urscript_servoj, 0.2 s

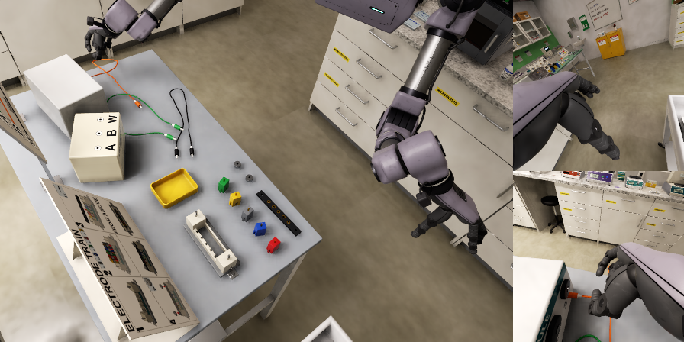R joints -19 58 81 19 -64 141, 336 -748 135, 45 -12 -89, -50 -85 -14, 13, tips 16 26 109, 23 66 109, 5 44 74, -11 40 66, -27 38 59. L joints 28 3 94 -48 -109 83, 513 424 324, 21 20 -96, 22 -96 -15, 96, tips 15 12 123, 26 -105 124, 5 -106 125, -16 -106 122, -40 -102 103. Torso joints 655. Base. Camera 1057 148 1012, -56 -18 -81, -47 87 13
servoj([-0.3271, 1.0051, 1.4142, 0.3288, -1.1124, 2.4644]) # right
rq_move(220) # right
set_thumb([0.016, 0.026, 0.109]) # right
set_index([0.023, 0.066, 0.109]) # right
set_middle([0.005, 0.044, 0.074]) # right
set_ring([-0.011, 0.040, 0.066]) # right
set_little([-0.027, 0.038, 0.059]) # right
servoj([0.4942, 0.0549, 1.6423, -0.8456, -1.9097, 1.4448]) # left
rq_move(0) # left
set_thumb([0.015, 0.012, 0.123]) # left
set_index([0.026, -0.105, 0.124]) # left
set_middle([0.005, -0.106, 0.125]) # left
set_ring([-0.016, -0.106, 0.122]) # left
set_little([-0.040, -0.102, 0.103]) # left
set_torso([0.655])
set_base([0.000, 0.000, 0.0000])

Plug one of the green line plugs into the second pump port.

servoj([-0.3719, 1.0161, 1.4488, 0.3918, -1.0276, 2.2931]) # right
rq_move(218) # right
set_thumb([0.015, 0.026, 0.109]) # right
set_middle([0.005, 0.043, 0.074]) # right
set_ring([-0.012, 0.040, 0.065]) # right
set_base([0.000, 0.000, 0.0001])
